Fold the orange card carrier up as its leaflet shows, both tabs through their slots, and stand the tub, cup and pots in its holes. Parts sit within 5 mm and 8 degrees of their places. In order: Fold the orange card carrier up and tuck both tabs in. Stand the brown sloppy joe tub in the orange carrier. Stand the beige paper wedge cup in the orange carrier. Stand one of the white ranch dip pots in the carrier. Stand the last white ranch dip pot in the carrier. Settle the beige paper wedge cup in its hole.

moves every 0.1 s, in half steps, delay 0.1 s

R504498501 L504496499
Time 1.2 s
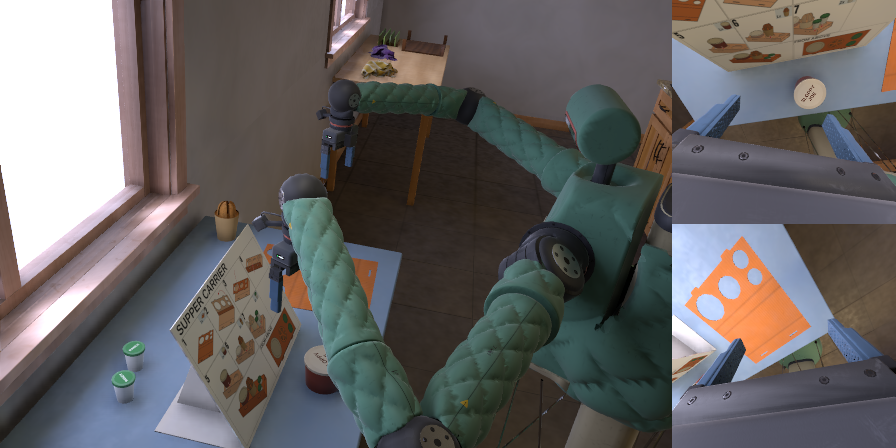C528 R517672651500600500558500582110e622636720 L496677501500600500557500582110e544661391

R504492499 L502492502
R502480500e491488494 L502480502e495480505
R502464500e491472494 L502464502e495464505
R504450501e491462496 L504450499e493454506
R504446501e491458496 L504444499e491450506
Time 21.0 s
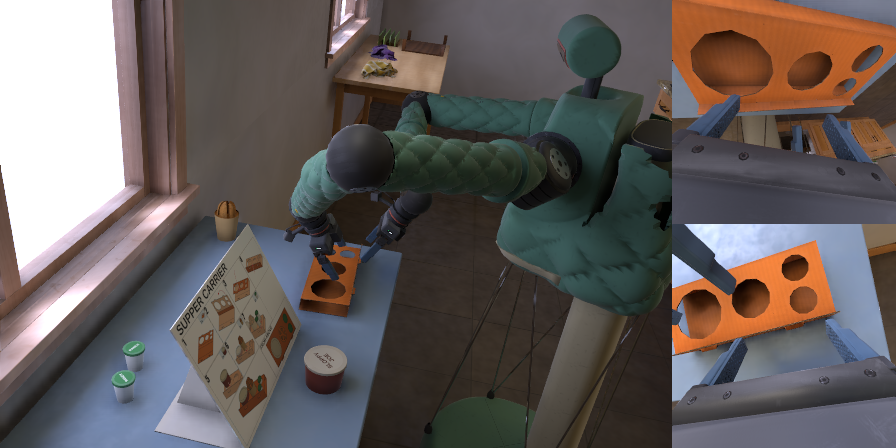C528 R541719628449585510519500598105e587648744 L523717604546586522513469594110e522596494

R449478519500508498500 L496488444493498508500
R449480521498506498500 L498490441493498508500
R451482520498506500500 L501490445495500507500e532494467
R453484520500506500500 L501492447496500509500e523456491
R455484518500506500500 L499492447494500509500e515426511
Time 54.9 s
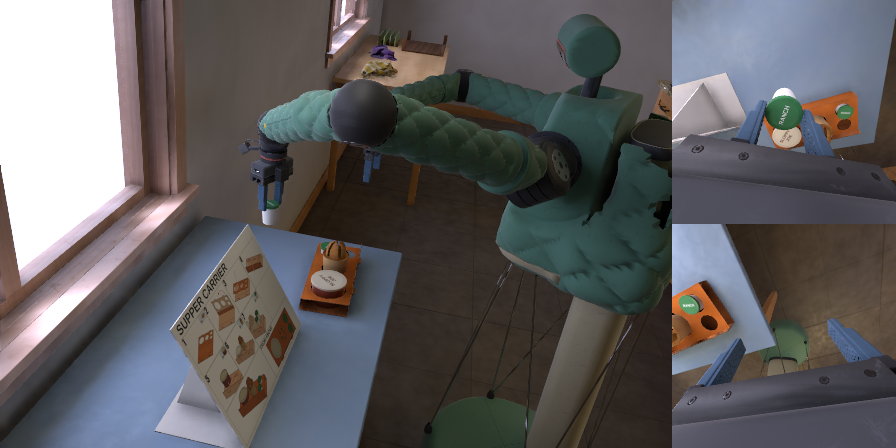C528 R546690691500600500531500595110e630637787 L477684613499600500563501578046e522580503

L609498553500498498500e484476548
L607498553
L611498552
L611498552
L607498553
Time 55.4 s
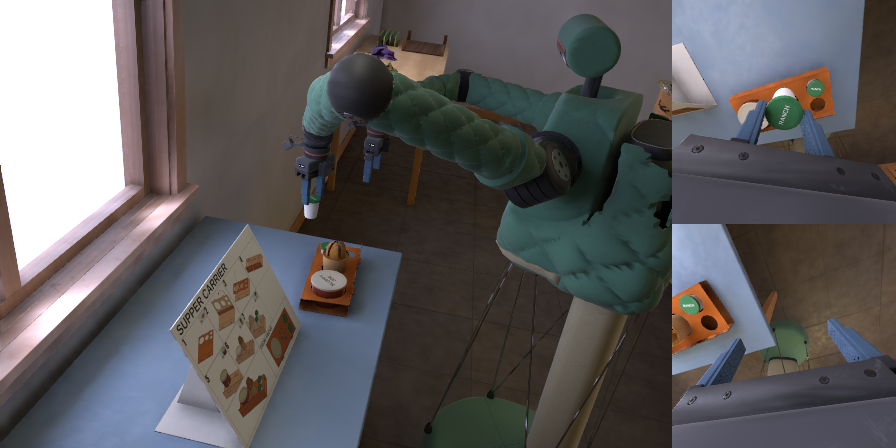C528 R546690692500600500531500595110e630636786 L504684626500600499562501579046e520571514

L607506553
L602524550e472486590
L589546543
L561576528
R502498500 L536594515
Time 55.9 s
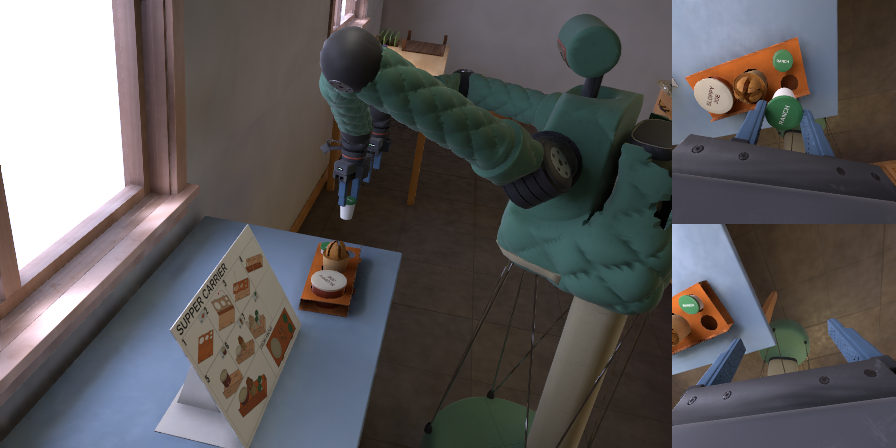C528 R546690692500600500531500595110e630637786 L528691639500600499562501578046e516564533

L513592505
L504578501
L502562500
L504540499500498502500
hold
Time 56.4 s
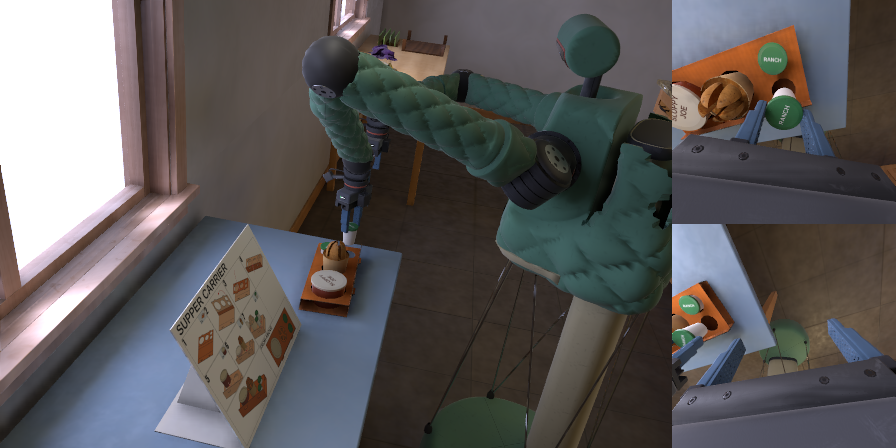C528 R546690691500600500531500595110e629637786 L531712640500600500562500579046e508572548

L504502501
hold
hold
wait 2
L500498500
L500500500
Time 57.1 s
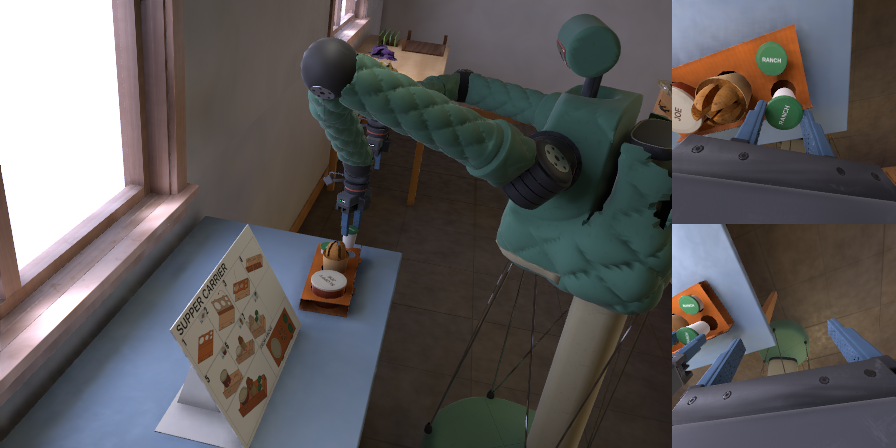C528 R546690692500600500531500595110e630637786 L531714640500600500561500579046e507573550

hold
hold
hold
L502516500
L502534500
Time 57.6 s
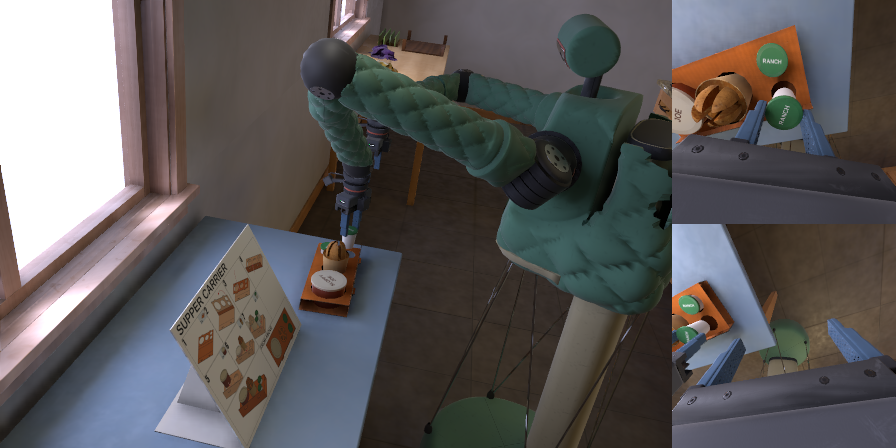C528 R546690691500600500531500595110e630637786 L530714640500600500561500579046e507574550

L502548500e477542527
L502550500
L504548499
L504538499
L502528500
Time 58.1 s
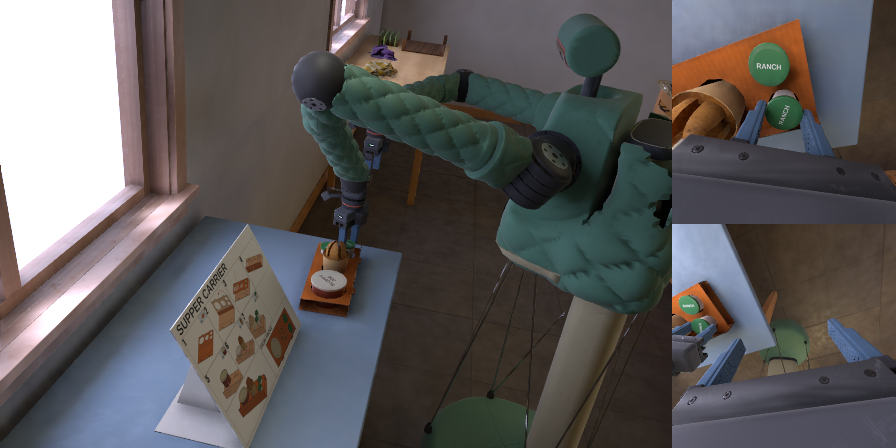C528 R546690691500600500531500595110e630636786 L530727640500600500561500579046e503581555

L502520500500500500511
hold
hold
L504500499
hold
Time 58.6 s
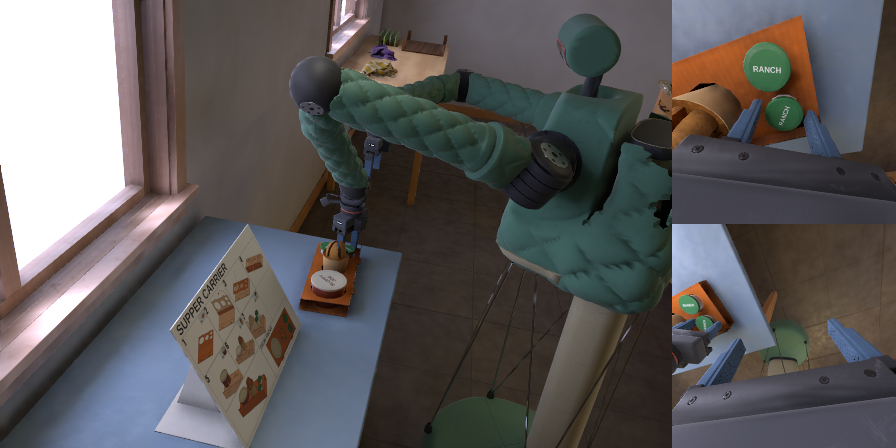C528 R546690691500600500531500595110e630636786 L530731640500600500561500579057e501584557

L504488499
L502476502
L502464502
L504454501
L510436498
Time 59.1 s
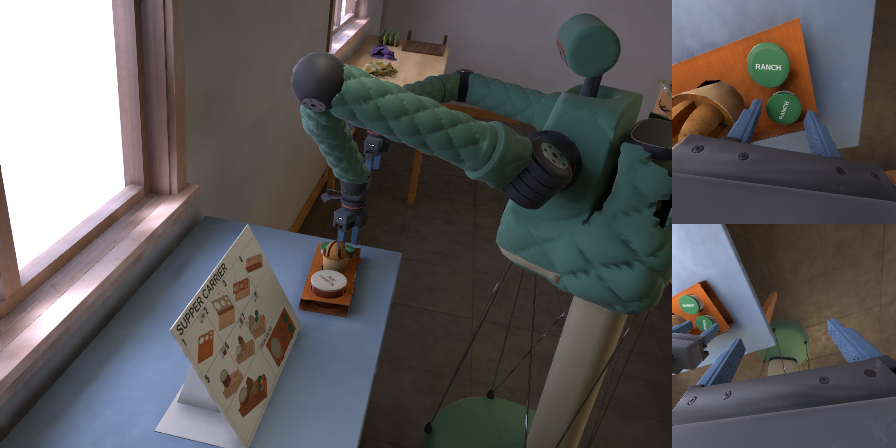C528 R546690691500600500531500595110e630636786 L530726640500600500561500579057e502582556

L516418497500500500540
L522406497500500500540
L522406497500500500540
L520416498500500500535e524468468
L514436499e517478476
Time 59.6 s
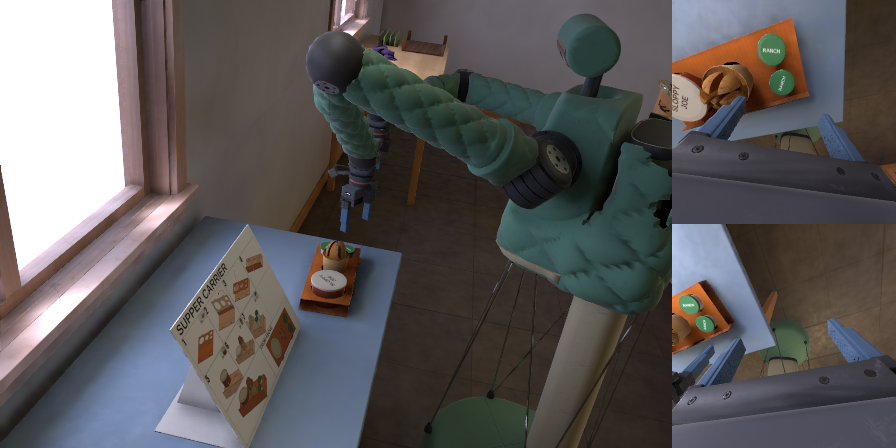C528 R546690691500600500531500595110e630636786 L534705639500600500561500579099e509569546

L508460500e509492492
L504484501e499500506
Le494508509
hold
hold
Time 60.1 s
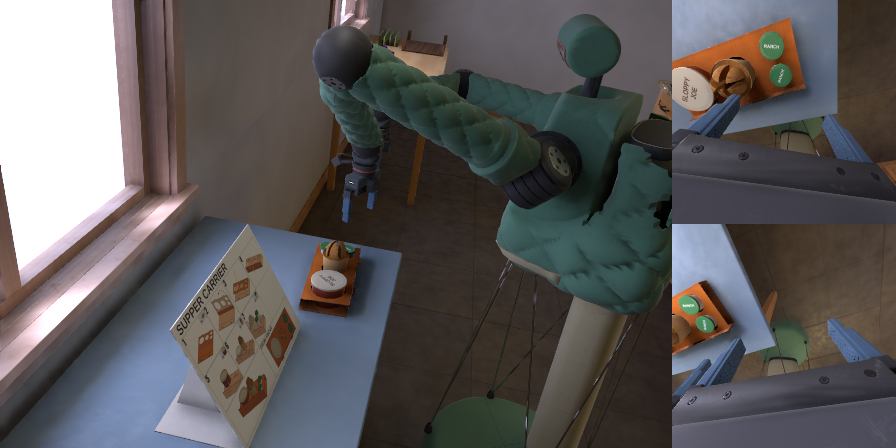C528 R546690692500600500531500595110e630637786 L535699639500600500561500579110e512566542

hold
hold
hold
L504498501
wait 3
L489490478500506500493
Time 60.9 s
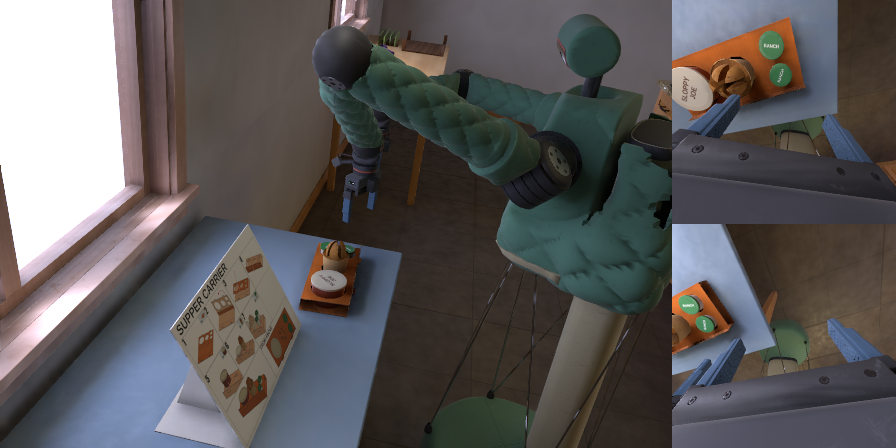C528 R546690692500600500531500595110e630637786 L535699639500600500561500579110e512566542

L472486455500510500500
L456482434500514500500
L450482425500516500493
L452490426498514500500
L459504439498512502493e512536432
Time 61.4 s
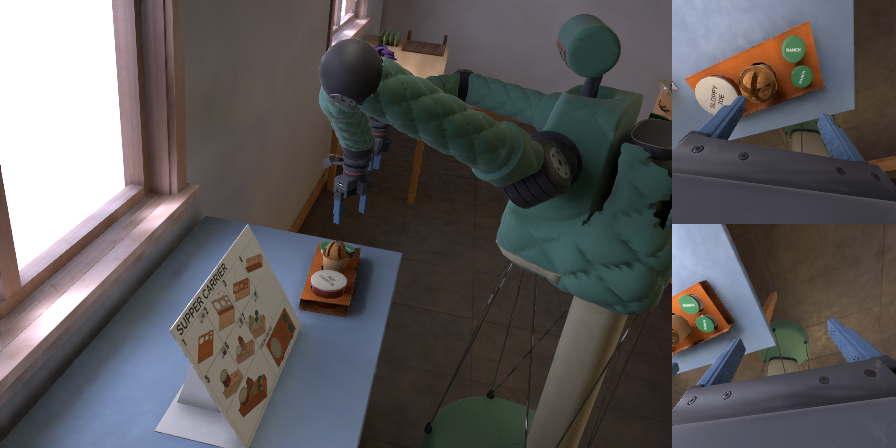C528 R546690691500600500531500595110e629637786 L527696627501600501568499573096e517569523

L477520466498510502500
L491530488498508500500
L500522500498506500500
hold
hold
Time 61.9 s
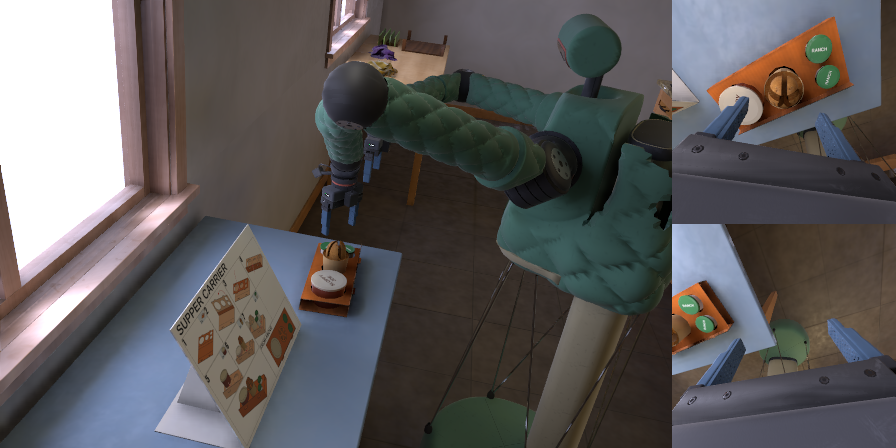C528 R546690692500600500531500595110e630637787 L521701619500600500574500567089e518575514

hold
hold
L506520499
L506544501
L504566501
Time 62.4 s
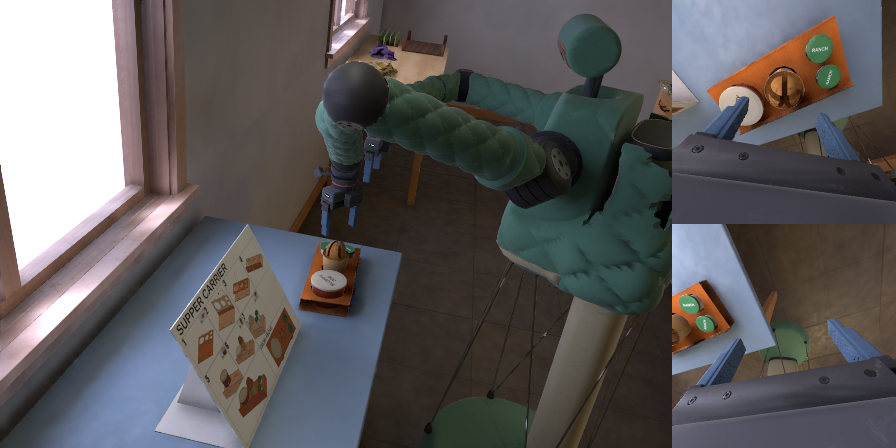C528 R546690691500600500531500595110e630636786 L521702618500600500574500567089e518576514

L502572500
L504572497
L504558499
L504544499
L504530499
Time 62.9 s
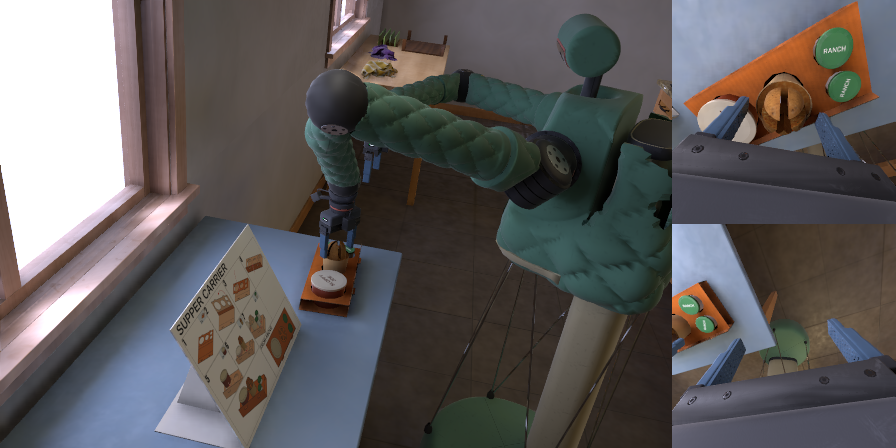C528 R546690692500600500531500595110e630637786 L521720619500600500574500567089e511582524

L502514500
L502504502
hold
L502496500500500500493
L502496500
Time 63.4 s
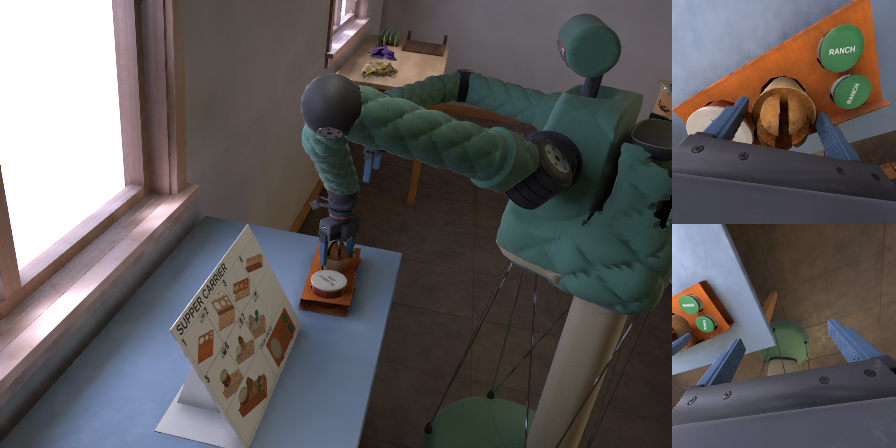C528 R546690691500600500531500595110e630636786 L521725619500600500574500567089e509585526

hold
L504498501500500500493
hold
L504496499500500502493
L502496500
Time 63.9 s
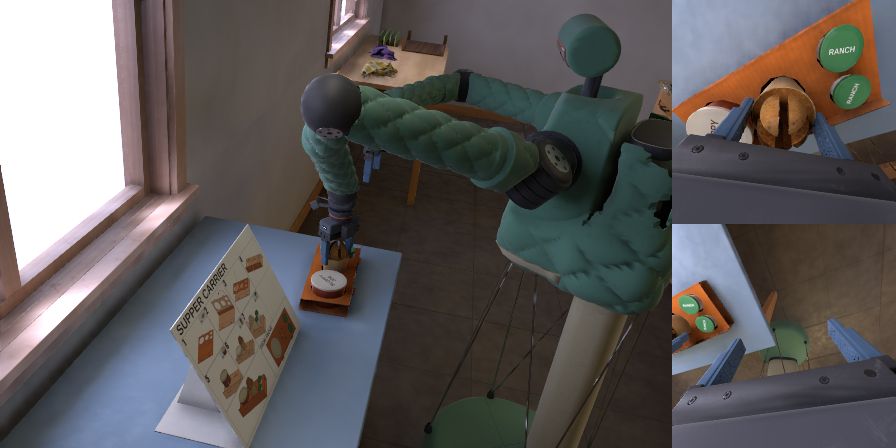C528 R546690691500600500531500595110e630637786 L521725619500600500574500567077e509585526

L502496500500500500493
hold
L502492500
L502488500
L496490501
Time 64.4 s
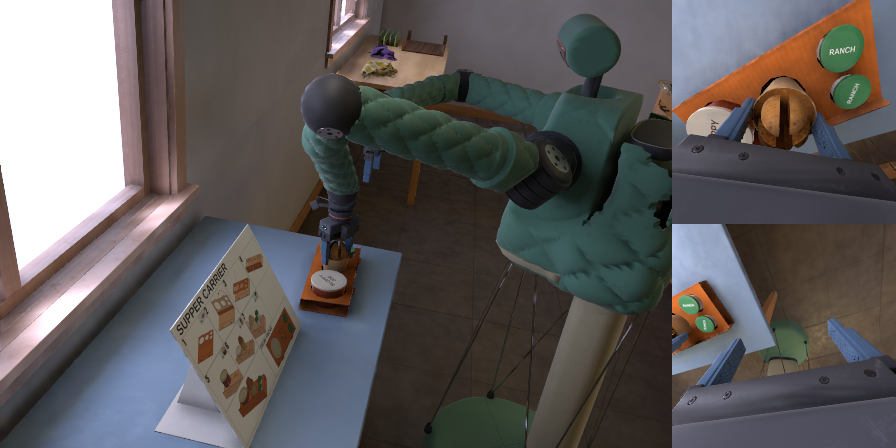C528 R546690691500600500531500595110e630637786 L521725618500600500574500567074e509584526

L490494502
L492500502
L498504500500500500515
L502504500
hold
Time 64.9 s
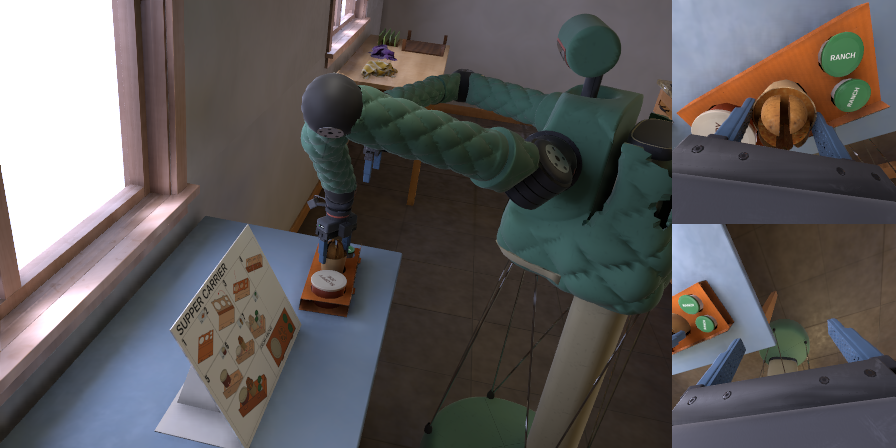C528 R546690692500600500531500595110e630636786 L520724619501600500574500567077e509584525

hold
L502494500
L502486500e498504502
L502474500e503498495
L504454499e511486485
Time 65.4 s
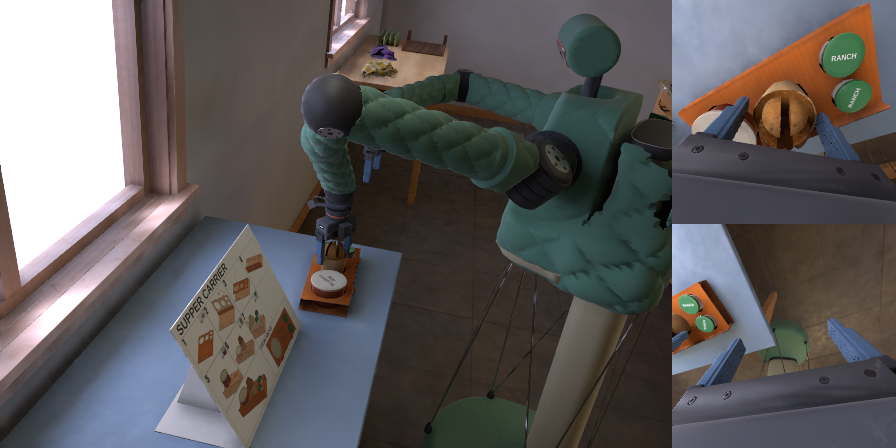C528 R546690691500600500531500595110e630637786 L519724619500600500574500567089e509584525

L504434499
L504408499
L502390502
L504384501
L502392500
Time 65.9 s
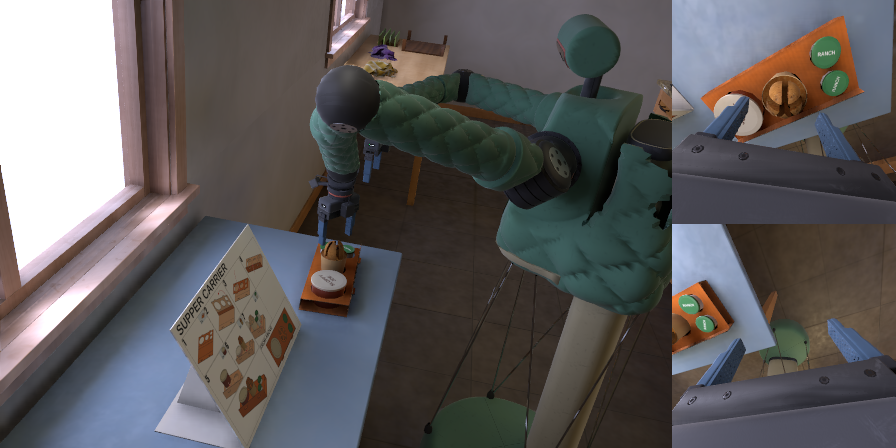C528 R546690691500600500531500595110e630637786 L519705619500600500574500567089e517577515

L502404500e527478472
L502426502e517486482
L502456502
hold
hold
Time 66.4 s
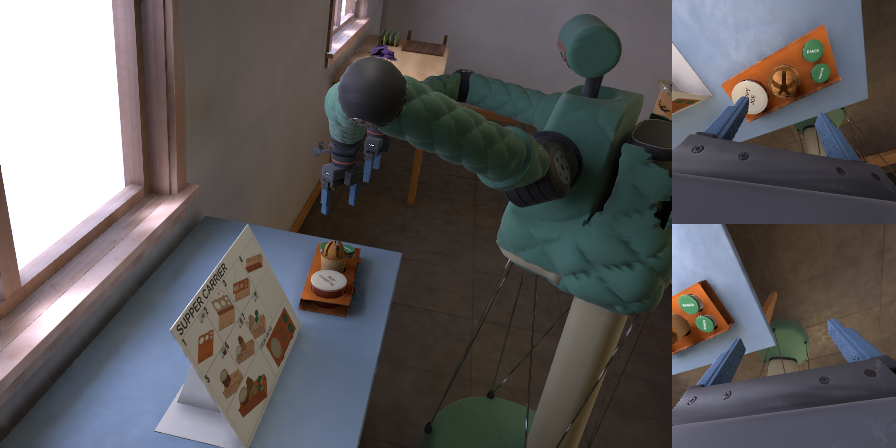C528 R546690691500600500531500595110e630637786 L519685619500600500574500567089e525571506

hold
hold
L504496499
hold
hold
hold
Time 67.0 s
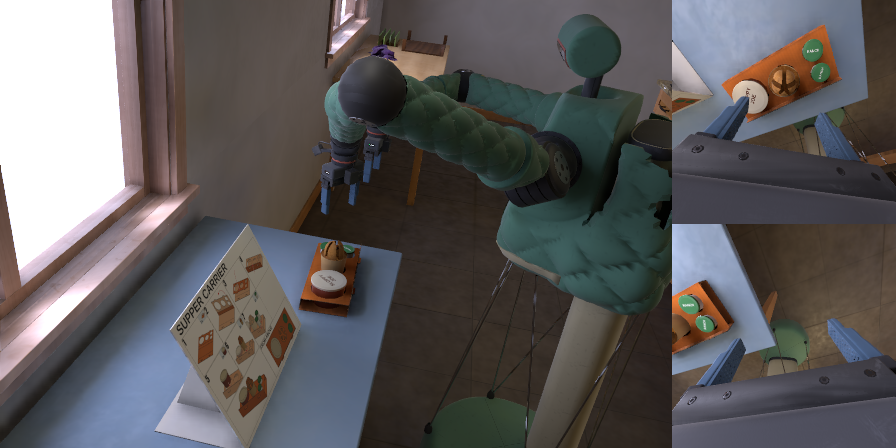C528 R546690691500600500531500595110e630637786 L519685619500600500574500567089e525571506

hold
hold
hold
hold
hold
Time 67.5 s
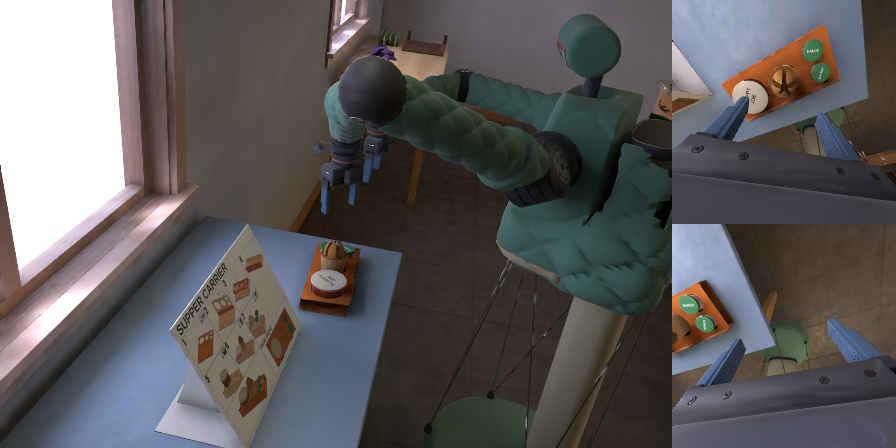C528 R546690692500600500531500595110e630637786 L519685619500600500574500567089e525571507

hold
hold
hold
hold
hold
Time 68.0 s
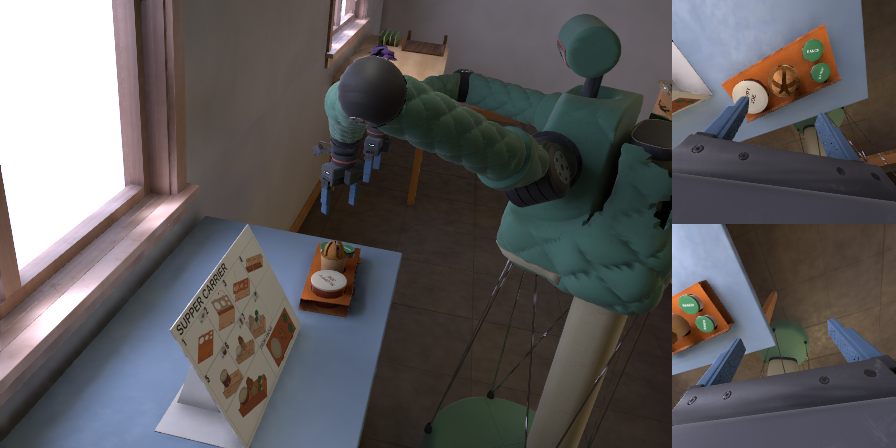C528 R546690691500600500531500595110e630637786 L519685619500600500574500567089e525571506

done
